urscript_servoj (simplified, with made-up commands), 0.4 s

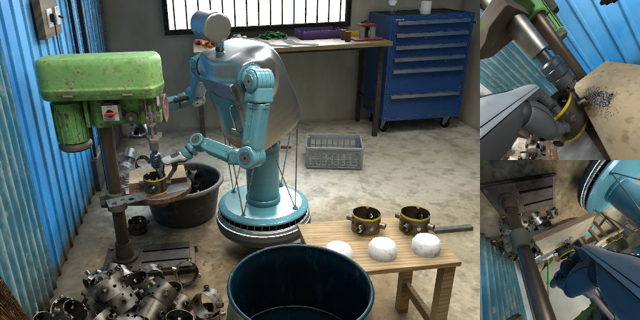R joints 3 43 21 93 -64 72 -24, 516 -378 173, 89 45 -4, -40 74 -54, 0, tips 12 52 119, 20 39 121, 2 53 127. L joints 33 7 -68 100 -36 -66 65, 472 -73 53, 28 -13 -95, -93 21 -30, 0, tips 15 -37 124, 21 -52 126, 4 -52 124. Torso joints 46. Base. Camera 1139 1700 897, -47 -79 -38, -85 52 -4
right: servoj([0.0572, 0.7508, 0.3654, 1.6265, -1.1156, 1.2567, -0.4170])
right: rq_move(255)
right: set_thumb([0.012, 0.052, 0.119])
right: set_index([0.020, 0.039, 0.121])
right: set_middle([0.002, 0.053, 0.127])
left: servoj([0.5700, 0.1150, -1.1940, 1.7515, -0.6251, -1.1434, 1.1401])
left: rq_move(255)
left: set_thumb([0.015, -0.037, 0.124])
left: set_index([0.021, -0.052, 0.126])
left: set_middle([0.004, -0.052, 0.124])
set_torso([0.046])
set_base([0.000, 0.000, 0.0000])

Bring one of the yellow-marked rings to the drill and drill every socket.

right: servoj([0.0187, 0.7501, 0.3712, 1.6452, -1.0997, 1.2918, -0.3266])
right: set_thumb([0.019, 0.072, 0.107])
right: set_index([0.018, 0.026, 0.114])
right: set_middle([0.005, 0.036, 0.118])
left: servoj([0.5693, 0.1155, -1.1947, 1.7572, -0.6272, -1.1463, 1.1385])
left: set_thumb([0.018, -0.051, 0.120])
left: set_index([0.020, -0.044, 0.123])
left: set_middle([0.005, -0.047, 0.121])
set_base([0.000, 0.000, 0.0001])
